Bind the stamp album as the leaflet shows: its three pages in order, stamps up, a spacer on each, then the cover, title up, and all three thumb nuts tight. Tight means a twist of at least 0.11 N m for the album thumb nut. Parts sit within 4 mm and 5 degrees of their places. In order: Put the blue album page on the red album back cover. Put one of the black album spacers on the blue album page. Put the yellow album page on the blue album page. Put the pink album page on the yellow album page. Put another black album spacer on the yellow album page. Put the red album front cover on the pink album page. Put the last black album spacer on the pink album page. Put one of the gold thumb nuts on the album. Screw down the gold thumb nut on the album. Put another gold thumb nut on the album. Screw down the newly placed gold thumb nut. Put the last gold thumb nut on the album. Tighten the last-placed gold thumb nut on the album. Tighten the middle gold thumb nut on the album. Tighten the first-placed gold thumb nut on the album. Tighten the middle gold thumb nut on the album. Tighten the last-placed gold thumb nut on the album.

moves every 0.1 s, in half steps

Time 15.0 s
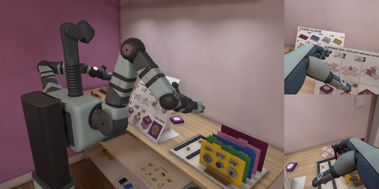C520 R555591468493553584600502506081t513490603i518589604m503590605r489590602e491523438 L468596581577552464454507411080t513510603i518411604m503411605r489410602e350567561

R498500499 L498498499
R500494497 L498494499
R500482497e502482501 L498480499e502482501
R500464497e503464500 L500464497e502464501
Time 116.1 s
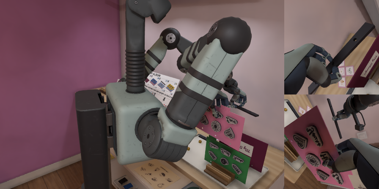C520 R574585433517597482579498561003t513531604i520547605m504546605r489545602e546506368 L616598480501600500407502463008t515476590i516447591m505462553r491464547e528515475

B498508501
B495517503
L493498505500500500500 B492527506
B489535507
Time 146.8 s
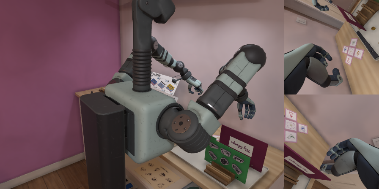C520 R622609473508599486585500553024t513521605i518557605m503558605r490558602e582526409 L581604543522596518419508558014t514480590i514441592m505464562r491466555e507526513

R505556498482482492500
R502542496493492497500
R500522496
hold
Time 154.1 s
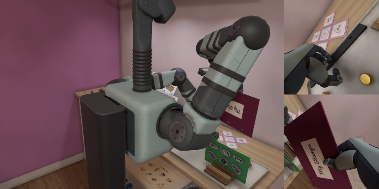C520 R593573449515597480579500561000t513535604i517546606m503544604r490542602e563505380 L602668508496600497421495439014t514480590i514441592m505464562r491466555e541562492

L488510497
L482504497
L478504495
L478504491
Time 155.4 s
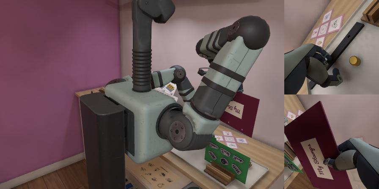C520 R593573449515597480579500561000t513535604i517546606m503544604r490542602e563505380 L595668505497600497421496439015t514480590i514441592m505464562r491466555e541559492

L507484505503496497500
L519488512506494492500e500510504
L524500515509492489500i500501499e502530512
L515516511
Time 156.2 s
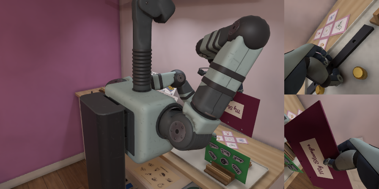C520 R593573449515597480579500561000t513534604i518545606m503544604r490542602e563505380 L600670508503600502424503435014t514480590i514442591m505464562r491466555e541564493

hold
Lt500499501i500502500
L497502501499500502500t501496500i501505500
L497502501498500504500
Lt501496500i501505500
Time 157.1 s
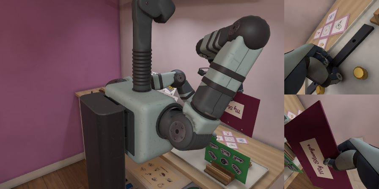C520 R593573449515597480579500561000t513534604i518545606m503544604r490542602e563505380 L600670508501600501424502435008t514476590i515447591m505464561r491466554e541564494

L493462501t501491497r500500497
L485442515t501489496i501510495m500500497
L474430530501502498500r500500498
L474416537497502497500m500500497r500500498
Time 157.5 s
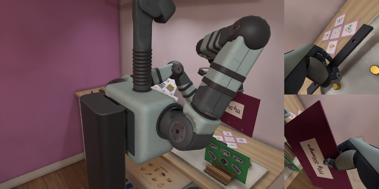C520 R593573449515597480579500561000t513534604i518545606m503544604r490542602e563505380 L597658512503600502424503435007t515476590i515447591m505464557r491466552e538554496

L479402534494502498500r500500498
L490392524494502499500
L496388514496502500500m500500498r500499498
L505388504497502501500
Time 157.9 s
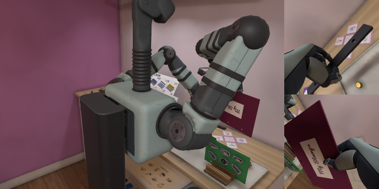C520 R593573449515597480579500561000t513534604i518545606m503544604r490542602e563505380 L595636517504600498423502436007t515476590i515447591m505464555r491466549e528537500

L510388498501502503500
L510386496m500499498r500499498
L509388493503500503500
L508394492503500503500
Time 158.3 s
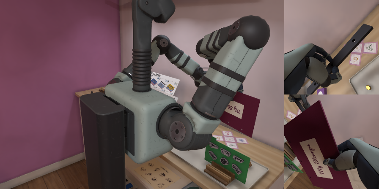C520 R593573449515597480579500561000t513534604i518545606m503544604r490542602e563505380 L598612516502600499423501437008t515476590i515447591m505463553r491464547e521524495

L506402492
L506422492502500501500
Rt499530483i498478488 L503446493502502501500
L499472497
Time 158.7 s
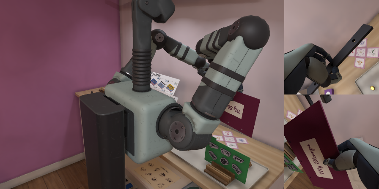C520 R593573449515597480579500561000t513534604i518545606m503544605r490542602e563505380 L599598514501600501422501437008t515476590i515447591m505463553r491464547e516517490

hold
hold
hold
hold
B500502500
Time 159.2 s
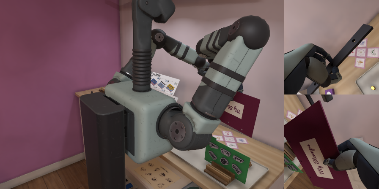C520 R593573449515597480579500561000t513534604i518545606m503544605r490542602e563505380 L599598514501600501422501437008t515476590i515447591m505463553r491464547e516517490

B500506500
B499512499
B498517499
L494498504 B498523499
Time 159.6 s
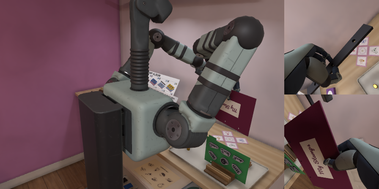C520 R590573453515597480580500561000t513534604i518545606m503544605r490542602e560505383 L596598518501600501422501437008t515476590i515447591m505463553r491464547e513517494

B498527500
B498532499
B497536499
B497541499
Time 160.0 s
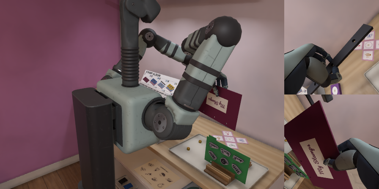C520 R581573464515597480580500560000t513534604i518545606m503544605r490542602e552505393 L588598529501600501422501438008t515476590i515447591m505463553r491464547e505517504

B496545499
B496549498
B496552498
B496556498
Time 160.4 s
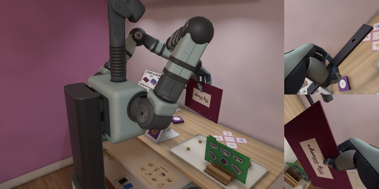C520 R570573477515597480580500560000t513534604i518545606m503544605r490542602e539505409 L576598543501600501422501438008t515476590i515447591m505463553r491464547e493517519

B496559498
B495562498
B495565499
B495567498
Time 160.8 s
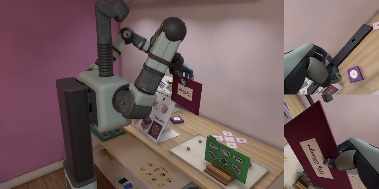C520 R552573500515597480580500560000t513534604i518545606m503544605r490542602e523505429 L559598565501600501421501438008t515476590i515447591m505463553r491464547e477517540

B495569498
B494570498
B494572498
B495573498
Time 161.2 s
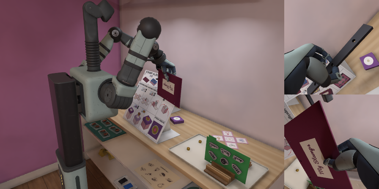C520 R536573520515597479581500559000t513534604i518545606m503544605r490542602e505505451 L543598585501600501421501439008t515476590i515447591m505463553r491464547e459517563

B495573498
B494573498
B494573497
B495573497
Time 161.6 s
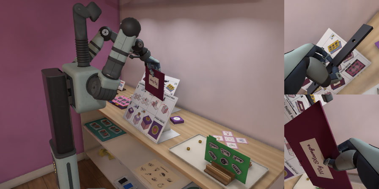C520 R515573547514597479581500558000t513534604i518545606m503544605r490542602e486505476 L523598612501600501420501440008t515476590i515447591m505463553r491464547e441517587

B495572498
B494571498
B494569498
Rt499530484i498477487r500496498 B495567498
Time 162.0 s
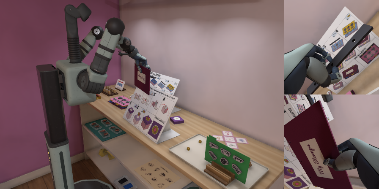C520 R497573570514597479581500558000t513534604i518545606m503544605r490542602e467505499 L505598635501600500420501440008t515476590i515447591m505463553r491464547e423517611

B495565498
B495563498
B496560498
B496556498
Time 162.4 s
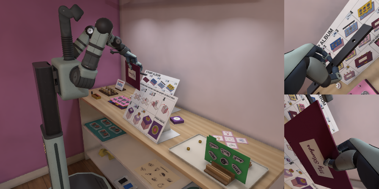C520 R481573591514597479582500558000t512534605i518545605m503543604r489542602e451505520 L490598656501600500420501440008t515476590i515447591m505463553r491464547e408517632

B496552498
B496549499
B497545499
B497541499
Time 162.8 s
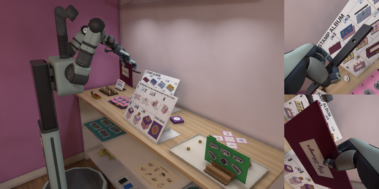C520 R469573606514597479582500557000t512534605i518545605m503543604r489542602e438505537 L479598671501600500419501441008t515476590i515447591m505463553r491464547e396517649

B497537499
B497532499
B498527499
B498522499
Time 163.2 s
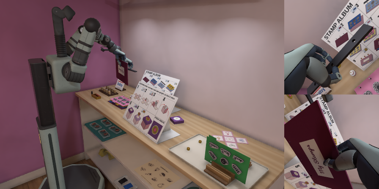C520 R462573617514597479582500557000t512534605i518545605m503543604r489542602e430505548 L471598682501600500419501441008t515476590i515447591m505463553r491464547e388517660

B499518499
B499513500
B499507500
Rt500531482i498478488
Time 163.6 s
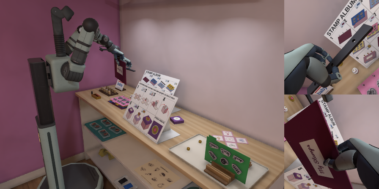C520 R459573621514597479582500557000t512534605i518545605m503543604r489542602e427505552 L468598686501600500419501441008t515476590i515447591m505463553r491464547e384517665

hold
hold
hold
hold
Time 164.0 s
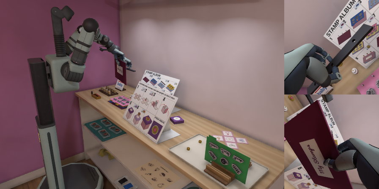C520 R460573619514597479582500557000t512534604i518545605m503544604r489542602e427505552 L469598684501600501419501441008t515476590i515447591m505463553r491464547e384517664

hold
L493520502499500497500
L492544504
L492574504498502495500
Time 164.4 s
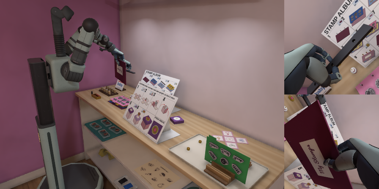C520 R459573620514597479582500557000t512534604i518545605m503544604r489542602e427505552 L468604685502600500419502441008t515476590i515447591m505463553r491464547e385518666

L495592502498502495500
L498604499
L503608492501498498500
L503610486
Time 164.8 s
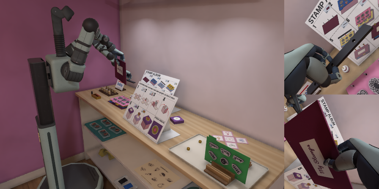C520 R459573620514597479582500557000t512534604i518545605m503544604r489542602e427505552 L468626685504600499419503441008t515476590i515447591m505463553r491464547e393528670

L504610484501498503500
L504604484500496504500t500489495i502510496r500499500
L500598487500496504500
L499584491
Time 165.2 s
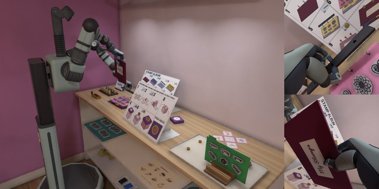C520 R459573620514597479582500557000t512534604i518545605m503544604r489542602e426505552 L469648682501600500420501439008t514475590i515447592m505463553r491464547e403543669

Rt500530484 L498566495
L498546499
L498530499
L498514499
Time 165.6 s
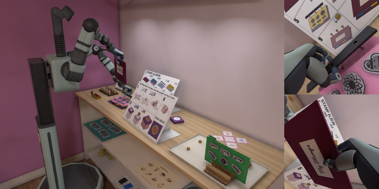C520 R459573620514597479582500557000t512534605i518544605m503543604r489542602e426505552 L469658682501600500420501439008t513475590i515447592m505463553r491463547e407552668

Rt501531483m501492497
hold
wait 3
L496498499
hold
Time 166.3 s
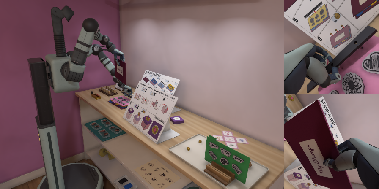C520 R459573620514597479582500557000t512534605i518544605m503543605r489542602e426505552 L469658682501600500420501439008t513475590i515447592m505463553r491463547e407553668

hold
hold
L498498499500498500500
Rm502492495r501495498 L498500499500494500500
L498504499500492500500
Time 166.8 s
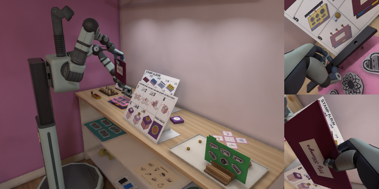C520 R459573620514597479582500557000t512533605i518544605m504543605r489542602e426505552 L469658682501600500422501437008t513475590i515447592m505463553r491463547e407553668

Rm501493496 L496504499500492500500
Rm499496498 L496504499500492500500
L498504499500494500500
L497502501500496500500
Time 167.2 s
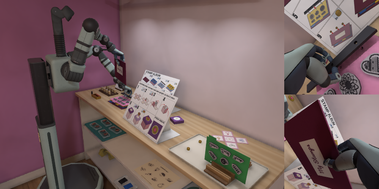C520 R459573620514597479582500557000t513534605i518545605m504544605r489542602e426505552 L469659681501600500425501434008t513475590i515447592m505463553r491463547e408555667

Rm500493497 L497500501500496500500
hold
Lt503490495
Rm501493496
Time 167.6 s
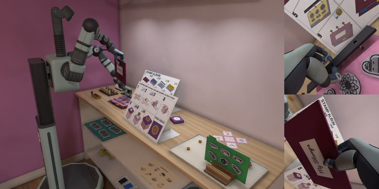C520 R459573620514597479582500557000t513533605i518544605m503543605r489541602e426505552 L469659682501600500426501432008t514475590i515447592m505463553r491463547e408555667

hold
hold
L498498499500502500500
L496500499
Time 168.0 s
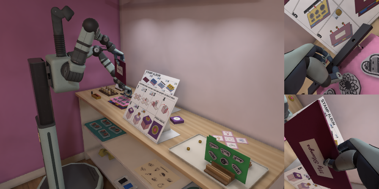C520 R459573620514597479582500557000t513533605i518544605m504543605r489541602e426505552 L469659681501600500426501433008t515475590i515447592m505463553r491463547e408555667

L496502500501502498500
L496502500501504498500
L498504499500502500500
L498504499
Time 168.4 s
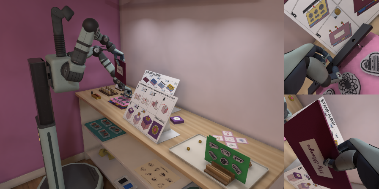C520 R459573620514597479582500557000t513533605i518544605m504543605r489541602e426505552 L469660681501600500425501434008t515475590i515447592m505463553r491463547e408555667

L498508499
L498508499
L496512499
L496514499
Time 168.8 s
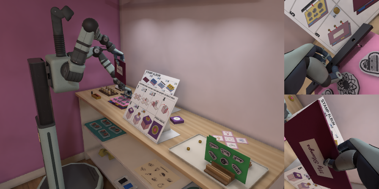C520 R459573620514597479582500557000t513533605i518544605m504543605r489541602e427505552 L469661682502600500425501434007t515474589i515448591m505463553r491463547e408557667

Lt500491497i501510495
Rm500494497r501494497
hold
hold
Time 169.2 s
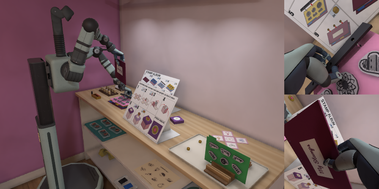C520 R459573620514597479582500557000t513533605i518545605m503543605r489541602e427505552 L469662681502600500425502434006t515474589i515448591m505463553r491463547e408557667

L496504500499504502500
L496500500499506502500
L496500500500508500500
L496502500500510500500
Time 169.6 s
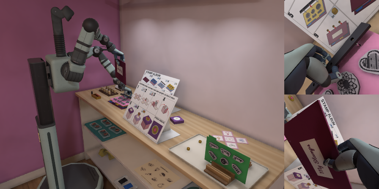C520 R459573620514597479582500557000t513533605i518545605m503543605r488541602e427505552 L469662682502600500422501437007t515475589i515448591m505463553r491463547e408556668

L496502500500510500500
L496502500500508500500
L496504500500508500500
L496504500500508500500
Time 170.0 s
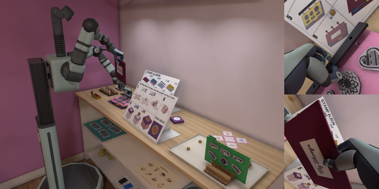C520 R459573620514597479582500557000t513533605i518545605m503543605r488541602e427505552 L469662682502600500418502442007t516475589i515448591m505463553r491463547e408556669

L496506500
L496508500499498502500
L496508500499494502500
L496508499500494500500
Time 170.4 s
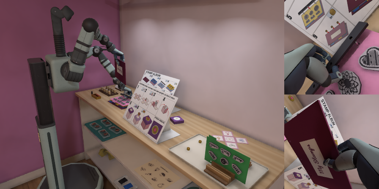C520 R459573620514597479582500557000t513533605i518545605m503543605r488541602e427505552 L469662682502600500419501441007t516475589i515448591m505463553r491463547e408556669

L496508499500496500500
hold
hold
L496502500
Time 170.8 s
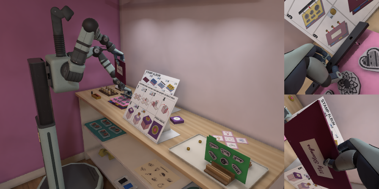C520 R459573620514597479582500557000t513533605i518545605m503543605r488541602e427505552 L469662682502600501420502440007t516475589i515448591m505463553r491463547e408557668

L496494500
Rm501493496r502494497 L496490500
L496490499
L496490499
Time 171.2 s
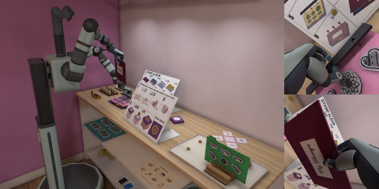C520 R460573620514597479582500557000t513533605i518544605m505543605r489541602e426505552 L469661682501600500420501440007t515475590i515448591m505463553r491463547e407555668

Rm500495498
hold
hold
hold
hold
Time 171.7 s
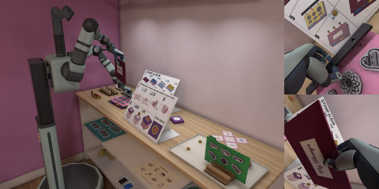C520 R459573620514597479582500557000t513533605i518545605m505543605r489541602e426505552 L469660682501600500420501440007t515475590i515448591m505463553r491463547e407554668

L498502499
L498506499
L498508499
L498508499t499491497
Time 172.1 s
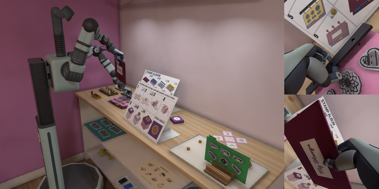C520 R459573620514597479582500557000t513533605i518545605m505543605r489541602e426505552 L469661682501600500420501440007t515475590i515448591m505463553r491463547e408556668

L498510499
L498510499
hold
hold
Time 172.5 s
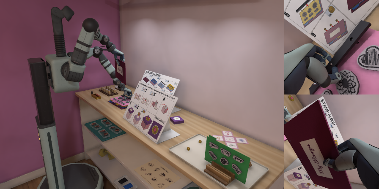C520 R459573620514597479582500557000t513533605i518545605m505543605r489541602e426505552 L469663682501600500420501440007t514475590i515448591m505463553r491463547e408557668

hold
L499502497500498500500
L499504497
L499506497
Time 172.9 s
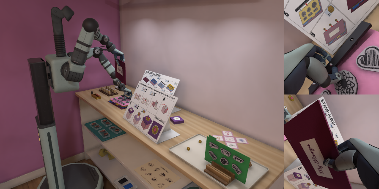C520 R459573620514597479582500557000t513533605i518545605m505543605r489541602e426505552 L469664682501600500421501439007t513475590i515448591m505463553r491463547e408558668

Rm499494497r502493496 L498508499
hold
hold
Rm501493496r501494497
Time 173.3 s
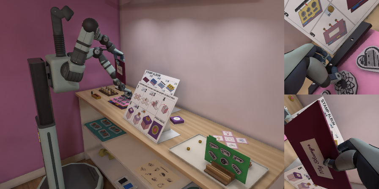C520 R459573620514597479582500557000t513533605i518545605m503543605r489540602e427505552 L469664682501600500421501439007t513475590i515448591m505463553r491463547e408559668

hold
hold
Rm500494497r502494497 L496502500
L496498500
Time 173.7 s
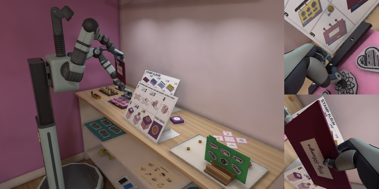C520 R459573620514597479582500557000t513533605i518545605m505543605r489540602e427505552 L469664682501600500421501439007t513475590i515448591m505463553r491463547e408558668

hold
L496500500
L496504500
L496506500
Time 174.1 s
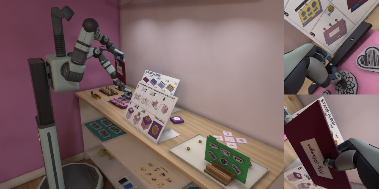C520 R459573620514597479582500557000t513533605i518545605m505543605r489540602e426505552 L469664682501600500421501439007t513475590i515448591m505463553r491463547e408558668

hold
hold
L497502501500498500500
L497498501500496500500t502491496i502510495
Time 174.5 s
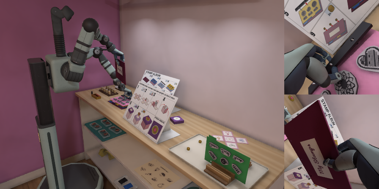C520 R459573620514597479582500557000t513533605i518545605m505543605r489540602e427505552 L469664682501600500421501438007t513475590i515448591m505463553r491463547e408558668

L499498504500494500500
hold
L500500500501498498500
L498500499
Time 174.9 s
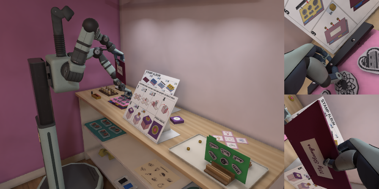C520 R459573620514597479582500557000t513533605i518545605m505543605r489540602e426505552 L469664682501600500423501436007t514475590i515448591m505463553r491463547e409559668

L498502499500502500500
L496506499
L496504499500502500500
hold
